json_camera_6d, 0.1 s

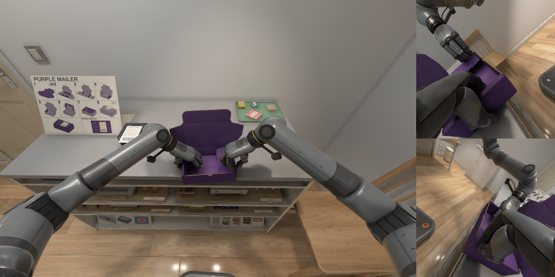R 98 110 630, -4 70 71, -100 -1 -4, 6, tips 17 32 122, 23 46 121, 6 65 123, -14 58 121. L -84 128 697, 5 70 72, -100 -1 8, 45, tips 17 -15 123, 26 -77 124, 6 -77 124, -15 -77 121. Base. Camera 1451, 0 -71 -71
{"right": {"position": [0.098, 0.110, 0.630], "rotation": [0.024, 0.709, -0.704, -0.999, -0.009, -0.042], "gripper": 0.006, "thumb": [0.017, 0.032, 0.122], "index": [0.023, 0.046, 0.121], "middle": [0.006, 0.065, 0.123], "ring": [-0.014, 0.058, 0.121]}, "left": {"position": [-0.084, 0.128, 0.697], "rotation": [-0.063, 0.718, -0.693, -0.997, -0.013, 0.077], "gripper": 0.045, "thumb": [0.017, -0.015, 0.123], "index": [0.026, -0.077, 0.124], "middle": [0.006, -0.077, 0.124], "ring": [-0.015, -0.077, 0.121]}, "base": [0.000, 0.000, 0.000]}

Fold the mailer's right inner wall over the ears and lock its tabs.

{"right": {"position": [0.098, 0.103, 0.642], "rotation": [0.050, 0.708, -0.704, -0.998, 0.016, -0.054], "gripper": 0.048, "thumb": [0.017, 0.012, 0.124], "index": [0.026, 0.081, 0.125], "middle": [0.006, 0.080, 0.125], "ring": [-0.016, 0.081, 0.121]}, "left": {"position": [-0.084, 0.141, 0.709], "rotation": [-0.063, 0.712, -0.700, -0.997, -0.016, 0.074], "gripper": 0.030, "thumb": [0.018, -0.023, 0.123], "index": [0.026, -0.078, 0.125], "middle": [0.006, -0.077, 0.125], "ring": [-0.015, -0.077, 0.121]}, "base": [0.000, 0.000, 0.000]}
